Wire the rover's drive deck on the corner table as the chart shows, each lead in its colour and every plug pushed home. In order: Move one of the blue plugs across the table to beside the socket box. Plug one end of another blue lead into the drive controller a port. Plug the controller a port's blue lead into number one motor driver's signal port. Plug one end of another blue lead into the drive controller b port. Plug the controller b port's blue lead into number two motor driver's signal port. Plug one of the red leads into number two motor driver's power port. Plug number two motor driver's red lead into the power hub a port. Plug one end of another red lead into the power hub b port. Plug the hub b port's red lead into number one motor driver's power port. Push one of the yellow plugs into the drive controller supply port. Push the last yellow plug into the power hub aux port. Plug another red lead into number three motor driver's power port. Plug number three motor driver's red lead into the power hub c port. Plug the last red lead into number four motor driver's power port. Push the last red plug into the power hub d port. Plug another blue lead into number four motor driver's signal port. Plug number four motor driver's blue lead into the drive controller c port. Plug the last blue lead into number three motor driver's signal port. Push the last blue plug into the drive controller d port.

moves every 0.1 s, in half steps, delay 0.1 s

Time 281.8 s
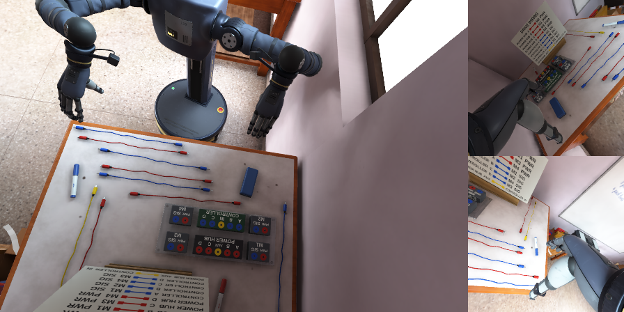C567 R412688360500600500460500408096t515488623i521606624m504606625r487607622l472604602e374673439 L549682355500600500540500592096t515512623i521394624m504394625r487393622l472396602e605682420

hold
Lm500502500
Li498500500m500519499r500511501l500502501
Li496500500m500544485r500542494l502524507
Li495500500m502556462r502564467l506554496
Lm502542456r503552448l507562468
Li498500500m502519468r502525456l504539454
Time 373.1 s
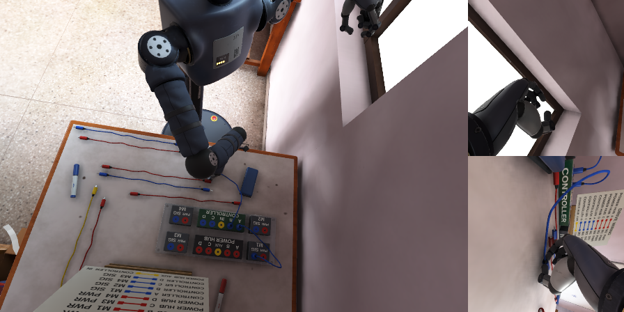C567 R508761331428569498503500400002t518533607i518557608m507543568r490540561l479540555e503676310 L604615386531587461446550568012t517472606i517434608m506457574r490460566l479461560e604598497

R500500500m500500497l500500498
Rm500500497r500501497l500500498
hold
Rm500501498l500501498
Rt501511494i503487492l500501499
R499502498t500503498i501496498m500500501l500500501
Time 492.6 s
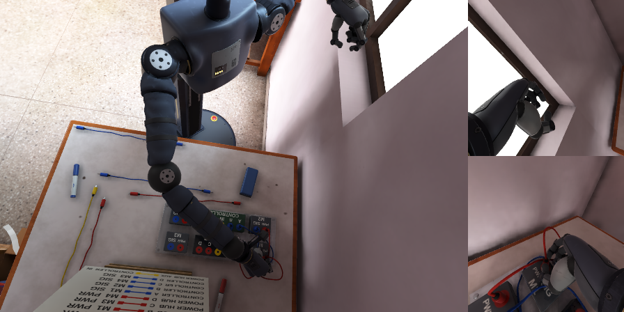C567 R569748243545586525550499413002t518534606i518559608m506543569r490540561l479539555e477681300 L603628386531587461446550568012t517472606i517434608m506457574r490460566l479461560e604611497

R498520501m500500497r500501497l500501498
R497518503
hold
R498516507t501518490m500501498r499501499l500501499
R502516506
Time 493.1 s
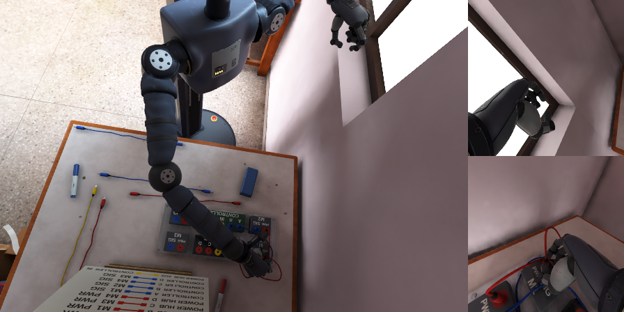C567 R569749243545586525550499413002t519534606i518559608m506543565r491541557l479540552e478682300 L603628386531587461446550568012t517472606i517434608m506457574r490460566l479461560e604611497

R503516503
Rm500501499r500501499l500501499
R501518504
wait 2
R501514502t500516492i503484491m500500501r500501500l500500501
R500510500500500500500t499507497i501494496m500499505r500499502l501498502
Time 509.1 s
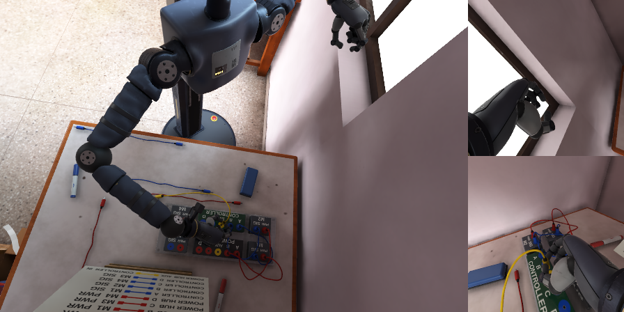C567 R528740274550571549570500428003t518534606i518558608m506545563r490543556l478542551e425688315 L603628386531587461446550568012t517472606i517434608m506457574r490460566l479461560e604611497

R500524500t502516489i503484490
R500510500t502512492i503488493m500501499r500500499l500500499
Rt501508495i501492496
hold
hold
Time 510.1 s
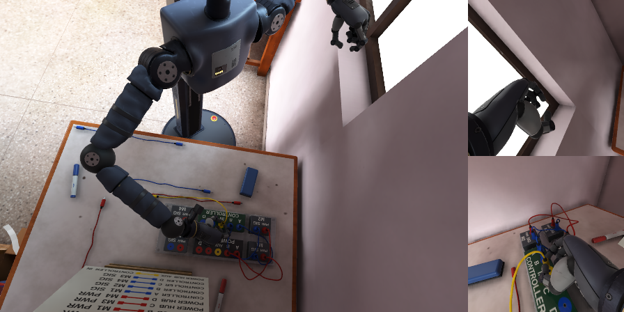C567 R528743274550572548569500428003t517534606i518558608m506546563r490543555l478542550e426690315 L603628386531587461446550568012t517472606i517434608m506457574r490460566l479461560e604611497

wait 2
R499510498
R499520498502500499500
R500522500
R499516498
R499508498
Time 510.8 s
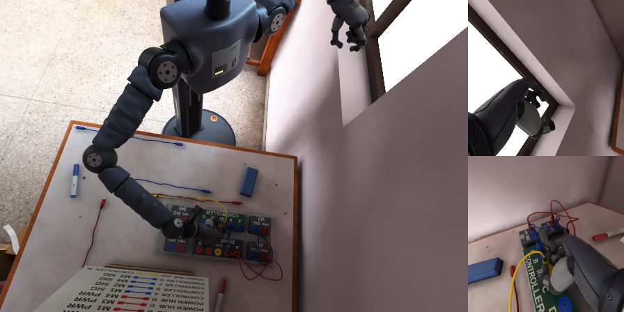C567 R528747274551571549570500428003t517534606i518558608m506546563r490543555l478542550e427693316 L603628386531587461446550568012t517472606i517434608m506457574r490460566l479461560e604611497

hold
hold
hold
R498504501t501510495i502489494r500500501l501500501
R496506501t502512493i503488492
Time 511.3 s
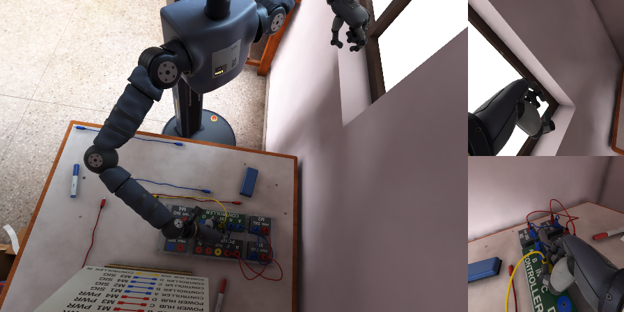C567 R528747274551571549570500428003t518534606i518558608m506546563r490543555l478542550e428693316 L604628386531587461446550568012t517472606i517434608m506457574r490460566l479461560e604611497

R496510501t502514492i503486491
R498512501t502515491i503485490
R499510498t502517491i501483489
R499512498
R498512499501500502500
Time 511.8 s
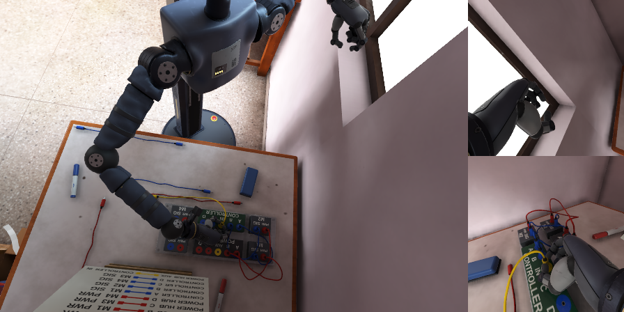C567 R528748273551571549569500428003t519534606i518559608m506546563r490543556l478542551e428694316 L603628386531587461446550568012t517472606i517434608m506457574r490460566l479461560e604611497

R496512501
R495514504
R495514506
R500512506
hold
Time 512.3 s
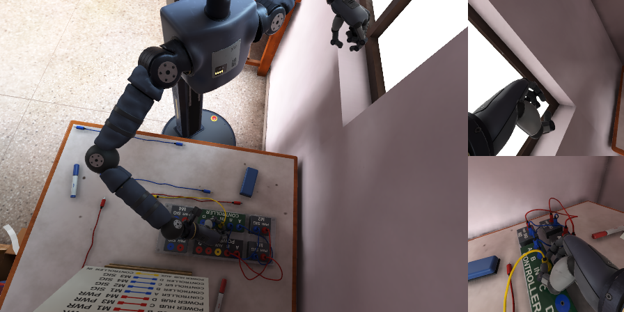C567 R528749273551571548569499428003t520534606i518559608m506546563r490543556l478542551e428694316 L604628386531587461446550568012t517472606i517434608m506457574r490460566l479461560e604611497

R499512504
R499512502
hold
hold
Rt499516490
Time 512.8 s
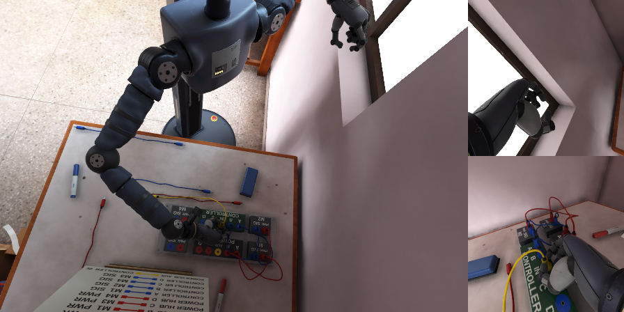C567 R528750273551571548569500428003t521534606i518558608m506546563r490543556l478542551e428694316 L604628386531587461446550568012t517472606i517434608m506457574r490460566l479461560e604611497

hold
hold
hold
R499510502t499513493i503486492
R499512502t499505497i501494497
Rt500499500i500501500
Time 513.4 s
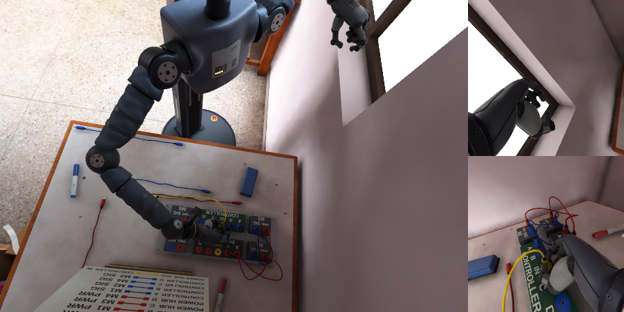C567 R528750273551571548569500428003t520534606i518558608m506546563r490543556l478542551e428695316 L603628386531587461446550568012t517472606i517434608m506457574r490460566l479461560e604611497

R499508502t500498500i500502500
R498496501t500496501i499503500
R495480497t500495501i499504500
R485458486t499496501i499506500m500499505r500500503l500500503
R475438478498502501500t498497500m500498507r500498506l501498505
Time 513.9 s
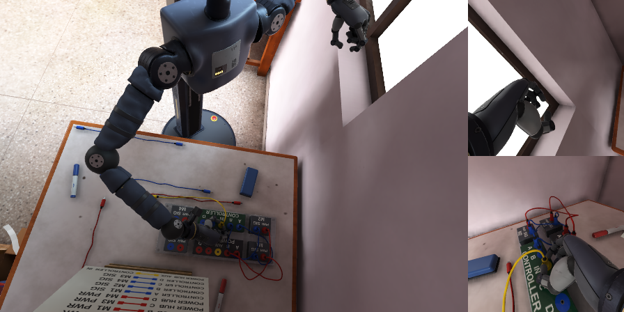C567 R527748273550571549570500428009t520530606i518562608m506546563r490543556l478542551e427692316 L604628386531587461446550568012t517472606i517434608m506457574r490460566l479461560e604611497

R472420489491508511500m500498507r500499504l500499503
R474406505481514522500t498500500m500499506r500498505l501498504
R472394517475518530500t499500500m500500505r500498504l500499504
R467388522473522535500l501498503
R459400524472524539500r500500502l500500502
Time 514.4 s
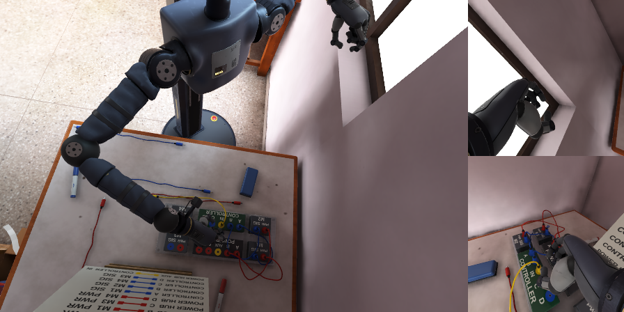C567 R519725272541585532561501421012t518528606i517567608m506543573r490540564l479539558e415671317 L603628386531587461446550568012t517472606i517434608m506457574r490460566l479461560e604611497

R453426524474524541500i500499500r500500501l500500501
R447468526477526542500r500500501
R443510527477526544500r500500501
R440548530480524545500
R435570534483524549500
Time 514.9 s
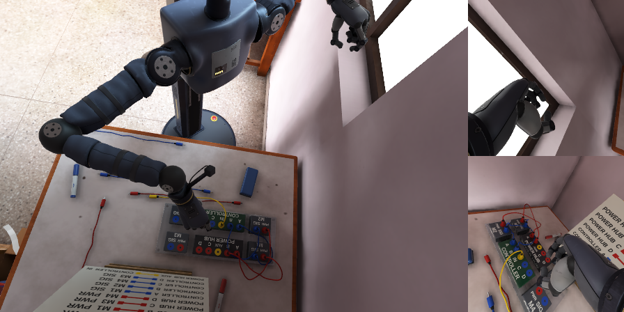C567 R506714278513599506543500410012t518528606i517566608m506544574r490540566l478539559e411664320 L603628386531587461446550568012t517472606i517434608m506457574r490460566l479461560e604611497

R424574541483524549500
R415568545485524550500
R404558551490526551500
R401554554492526550500
R404558551494524552500
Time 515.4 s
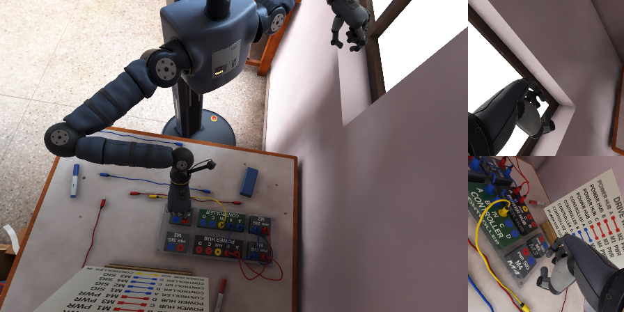C567 R480731289466594493519500402012t518528606i517566608m506544574r490540566l478539559e412670320 L603628386531587461446550568012t517472606i517434608m506457574r490460566l479461560e604611497

R411568547496524551500
R428574540499522546500
R446574530501518539500e532554489
R462560521502514529500e534530482
R477540513501508518500e535504475
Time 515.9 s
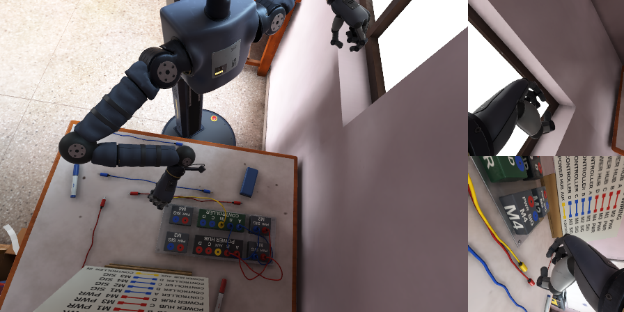C567 R460747299433574500501500400012t518528606i517566608m506544574r490540566l478539559e419681317 L603628386531587461446550568012t517472606i517434608m506457574r490460566l479461560e604611497

R488520508501504510500e524498483
Re510496491
hold
hold
R500516500
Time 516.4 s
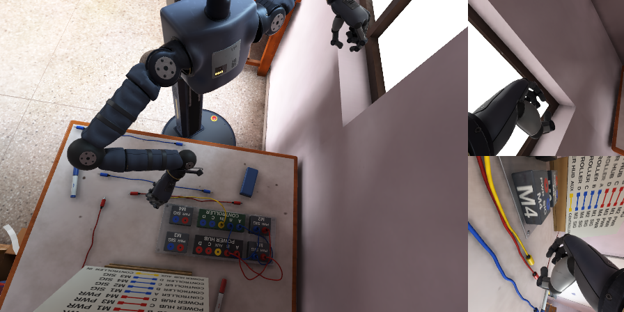C567 R458751301428570502498500400012t518528606i517566608m506544574r490540566l478539559e422680315 L603628386531587461446550568012t517472606i517434608m506457574r490460566l479461560e604611497

R500530500
R501534502
R500530500
R499524498
R499516498
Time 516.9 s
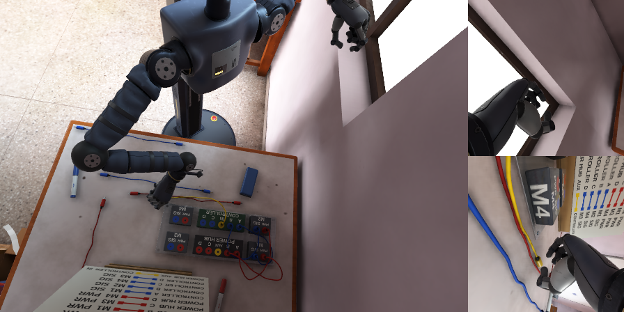C567 R458758301428569502498500400012t518528606i517566608m506544574r490540566l478539559e424684314 L604628386531587461446550568012t517472606i517434608m506457574r490460566l479461560e604611497

R500508494
R501504489
R500502487
R500500487
R499498488
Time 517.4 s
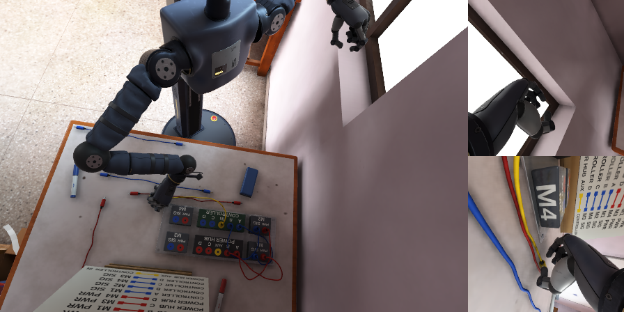C567 R458760299428570502498500400012t518528606i517566608m506544574r490540566l478539559e424685314 L603628386531587461446550568012t517472606i517434608m506457574r490460566l479461560e604611497

R499500488
R500500492
hold
hold
hold
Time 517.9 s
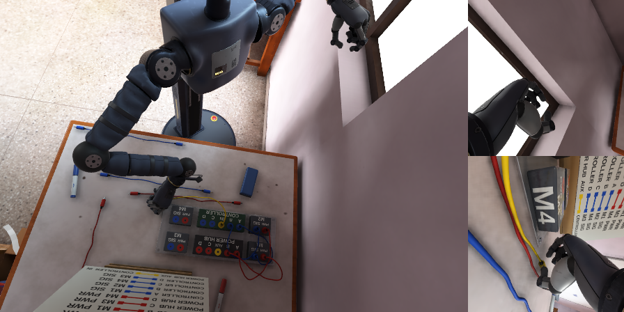C567 R458760296428570502498500400012t518528606i517566608m506544574r490540566l478539559e424684314 L603628386531587461446550568012t517472606i517434608m506457574r490460566l479461560e604611497

R497504505500496500500
R496506509500492500500
R496510509
R499510504
R500508500
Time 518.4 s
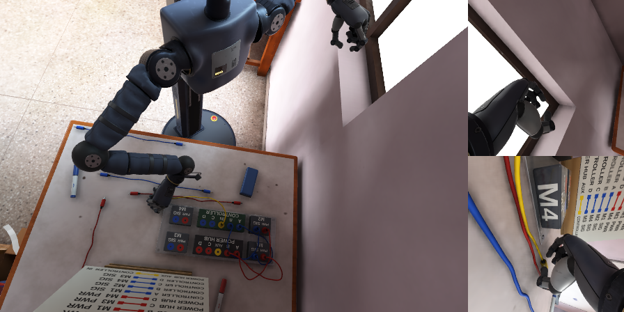C567 R457761298428570499501500400012t518528606i517566608m506544574r490540566l478539559e423684315 L603628386531587461446550568012t517472606i517434608m506457574r490460566l479461560e604611497

hold
hold
hold
R498506499t502499501
R499508498
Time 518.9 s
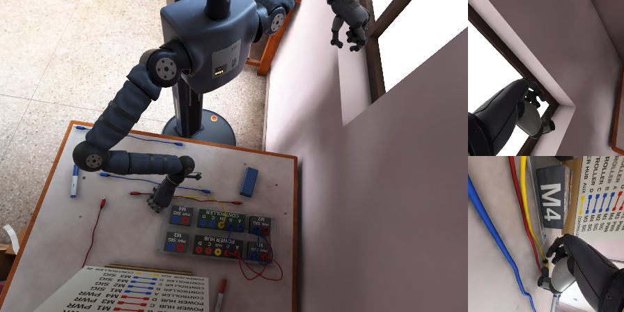C567 R457761298428570500501501400012t516528606i517566608m506544574r490540566l478539559e424685315 L604628386531587461446550568012t517472606i517434608m506457574r490460566l479461560e604611497

Rt503499502
hold
Rt504499502
hold
Rt505499502
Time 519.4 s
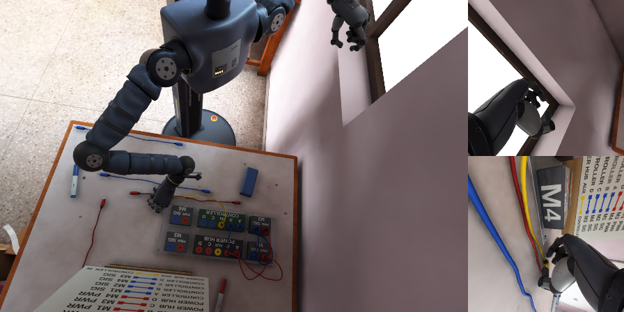C567 R458762298428570500501501400012t515528606i517566608m506544574r490540566l478539559e424685315 L604628386531587461446550568012t517472606i517434608m506457574r490460566l479461560e604611497

Rt503505501i501495500
Rt502505500
hold
Rt502498500i501495500
hold
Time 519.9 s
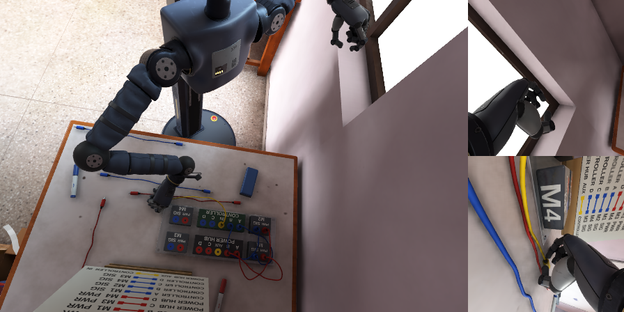C567 R458762297428570499501500400007t516531606i518562607m506544574r490540566l478539559e424685315 L604628386531587461446550568012t517472606i517434608m506457574r490460566l479461560e604611497

R496506501501500502500t501497500i500496501
Ri500495500
hold
Ri501495500
hold
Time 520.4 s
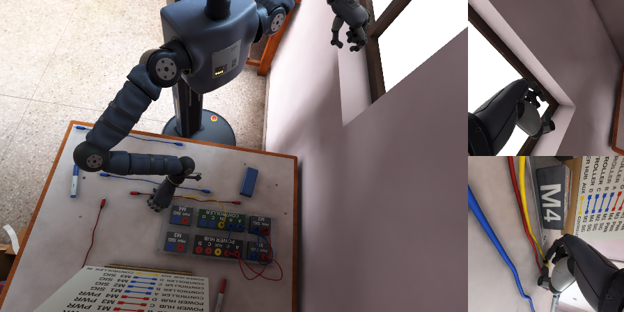C567 R457762297428569499501500400007t516529606i518557607m506544574r490540566l478539559e424685315 L604628386531587461446550568012t517472606i517434608m506457574r490460566l479461560e604611497

Ri501496501
Ri500495500
R499508504
Rt501503500i500497499
Rt502511496i502491495m500500498r500500498l500500498
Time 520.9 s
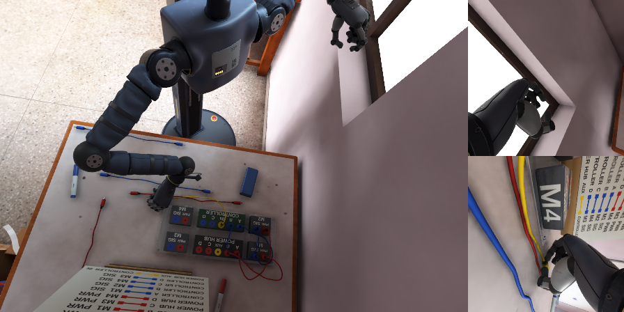C567 R457761297428569499501500400006t517528606i519555608m506544574r490540566l478539559e424685315 L604628386531587461446550568012t517472606i517434608m506457574r490460566l479461560e604611497

Rt502517492i503485490m500500497r500500497l501500497
Rt503519490i504482488m500500497
Rm500500497r500500497l501501497
Ri504480487m500500497r500500497
Rt502518489m500500497l500500498
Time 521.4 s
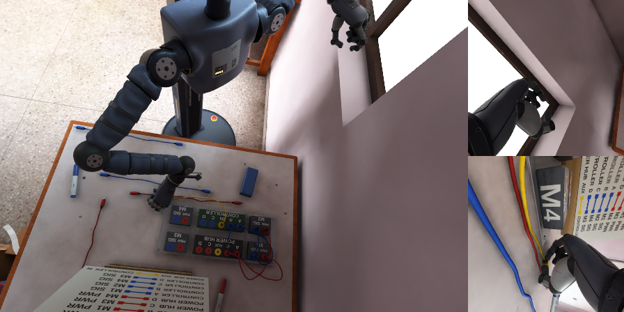C567 R458761298428569499501500400003t517532607i518556609m506544570r490540562l479540555e424685315 L604628386531587461446550568012t517472606i517434608m506457574r490460566l479461560e604611497

Rt503518489m500500497r500500497l500500498
R498506501t503516490i504482488m500500499r500500499
R498502501t502509495i502492494m500500502r500500502l500500502
R498500501t501500498i500503498m500500505r500500504l500499502
R500498500t500497500i499508499m500500505l500499505
Rt500496500i498508499m500500505
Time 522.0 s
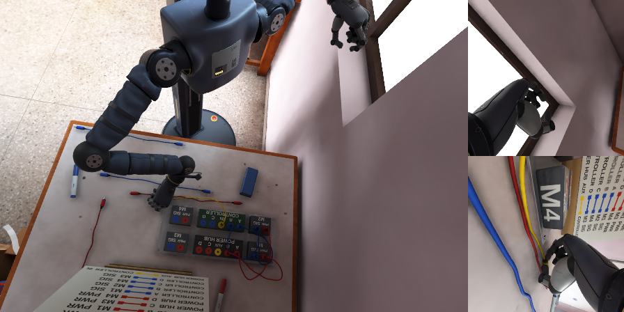C567 R457761298428569499501500400003t517533606i519558608m507544571r490540563l479539556e424685315 L603628386531587461446550568012t517472606i517434608m506457574r490460566l479461560e604611497

Rt500496501i499507500m500500502r500500502
R500500500t500499500i500502500m500500502r500500502l500500502
R498500501
R496500501i500499500
R494500500i500499500r500500501
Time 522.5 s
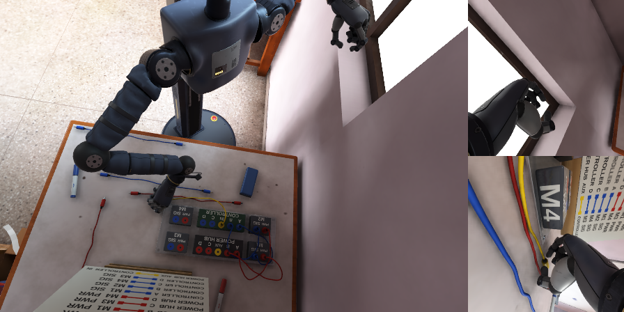C567 R457761298428569499501500400010t517529607i518565608m507543574r490540565l478539560e424685315 L603628386531587461446550568012t517472606i517434608m506457574r490460566l479461560e604611497

R496502499
R498506501
hold
hold
Rt501500500
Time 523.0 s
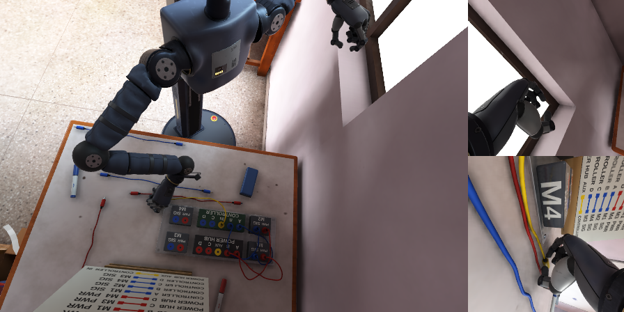C567 R457761298428569499501500400010t517529606i518565608m507543575r490540566l478539560e423685315 L604628386531587461446550568012t517472606i517434608m506457574r490460566l479461560e604611497

hold
R500502500
R500504500t501504500i500495500
hold
Rt501504500
Rt501503500i501495500
Ri501495500
